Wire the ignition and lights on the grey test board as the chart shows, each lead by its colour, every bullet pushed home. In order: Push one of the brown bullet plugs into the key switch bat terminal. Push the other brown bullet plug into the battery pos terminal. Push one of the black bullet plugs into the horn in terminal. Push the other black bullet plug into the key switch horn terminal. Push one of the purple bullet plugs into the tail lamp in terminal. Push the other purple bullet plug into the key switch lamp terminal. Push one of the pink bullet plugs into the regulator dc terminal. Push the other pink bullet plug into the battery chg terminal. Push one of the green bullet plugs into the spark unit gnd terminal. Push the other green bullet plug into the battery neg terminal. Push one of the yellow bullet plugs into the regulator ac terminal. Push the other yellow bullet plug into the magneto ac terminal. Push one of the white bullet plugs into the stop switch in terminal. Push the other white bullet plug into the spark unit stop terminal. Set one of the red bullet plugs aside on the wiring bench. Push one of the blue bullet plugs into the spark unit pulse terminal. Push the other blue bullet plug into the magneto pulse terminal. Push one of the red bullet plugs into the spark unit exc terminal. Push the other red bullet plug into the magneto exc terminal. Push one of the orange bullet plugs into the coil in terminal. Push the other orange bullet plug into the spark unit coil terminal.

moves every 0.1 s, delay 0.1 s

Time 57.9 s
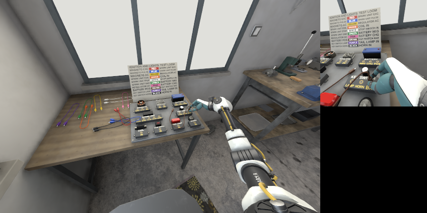C542 R559637390430572500493493600000t516536625i518557627m506545562r490543556l478542550e587610289

hold
R501502502
hold
hold
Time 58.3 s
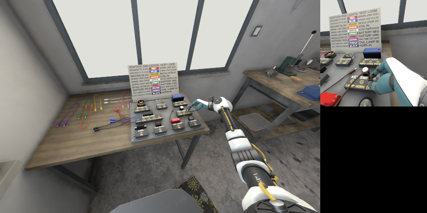C542 R559636390430572500493493600000t515536624i518557627m506545562r490543556l478542550e587610288

Rt501521492
Rt501518493i501480491
R502504503t500508498i500492497
R502505503t500499500i500501500
R502506503t499497500i500503500
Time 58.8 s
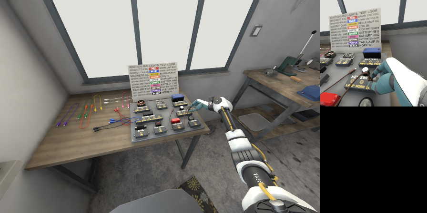C542 R559637390430572500493493599001t516535625i518557626m506545562r490543556l478542550e587611288

Rt499496500i500504500
Rt500494499i499507499m500499504r500499504l500499503
Rt500496500i498505499m500499506
Rt500499500i498502499m500501507r500497504l501498506
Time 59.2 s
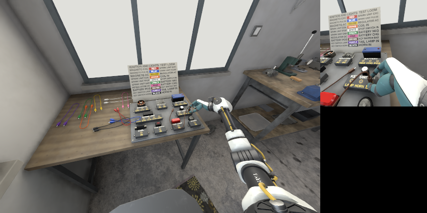C542 R559638390430572500493493599009t515530624i517563626m506544565r490542558l478541552e587611288

Rm500500503r500499505l500499503
R501501503i499499500m500500502r500499505
R501500503m500500502r500500504l500500502
R500496503
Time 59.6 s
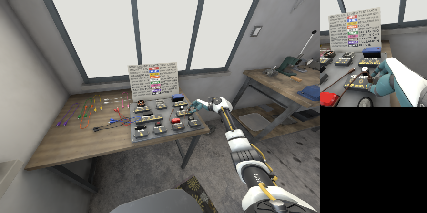C542 R559637390430572500493493599009t515530624i515564625m506544570r490540564l478540556e586611288

R499491502m500500502r500500502
R499487502m500500502r500500501l501500502
R499486502m500500502
R499491503m500500502
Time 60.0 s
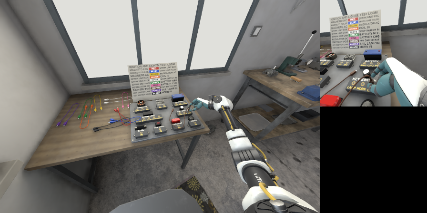C542 R558633390430572500493493599009t515530624i515564626m506544572r490540566l479540559e587610288

Rl500499501
hold
Rm500500501
hold
R502501502
Rt500504500i500496500
R502502502t500505500i501495500
